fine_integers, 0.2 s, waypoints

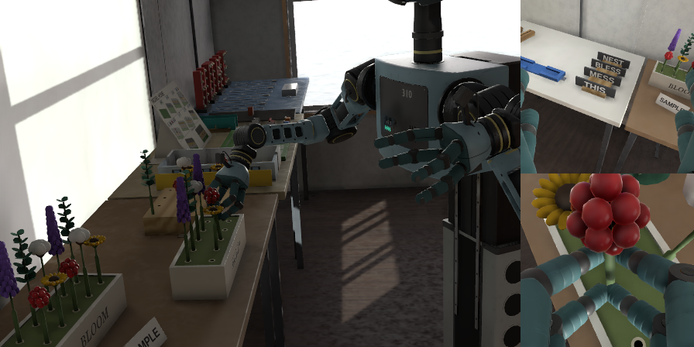R 473 -288 156, 58 42 -69, 59 -81 0, 2, tips 19 -7 130, 19 11 131, -19 5 130, -19 -5 130. L 376 428 437, 96 -14 -23, -11 -99 13, 112, tips 19 66 131, 19 -66 131, -19 -66 131, -19 66 131. Base. Camera 900 1300 752, -31 -90 -29, -94 35 -8
47259,-28789,15620,-25562,-8366,-10868,183,1860,-731,13013,1857,1073,13068,-1857,514,12952,-1857,-511,12953,37613,42799,43652,23379,-128,18319,11170,1857,6612,13103,1857,-6615,13101,-1857,-6615,13101,-1857,6615,13100,0,0,0

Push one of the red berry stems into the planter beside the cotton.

46948,-29140,15759,-25551,-8369,-10882,0,1861,779,12240,1857,-1438,11692,-1857,-1553,11675,-1857,1557,11676,37610,42806,43648,23369,-133,18335,11170,1857,6612,13103,1857,-6616,13100,-1857,-6616,13100,-1857,6616,13100,-2,-16,0
